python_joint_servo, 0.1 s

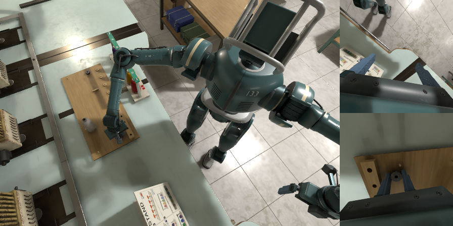R joints 77 65 -110 84 -93 58 -49, 438 -429 23, 0 0 -100, 94 -34 0, 29. L joints 122 75 -95 112 108 -111 40, 362 359 385, 0 0 -100, 0 100 0, 110. Torso joints 475. Base. Camera 623 -5 1068, -40 -22 -89, -53 85 3
right.servo_j([1.348, 1.133, -1.918, 1.471, -1.621, 1.015, -0.851])
right.gripper.move(0.029)
left.servo_j([2.128, 1.304, -1.657, 1.948, 1.887, -1.932, 0.696])
left.gripper.move(0.110)
torso.move(0.475)
base.move(0.000, 0.000, 0.000)

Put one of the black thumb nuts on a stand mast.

right.servo_j([1.356, 1.140, -1.916, 1.481, -1.623, 1.025, -0.848])
right.gripper.move(0.026)
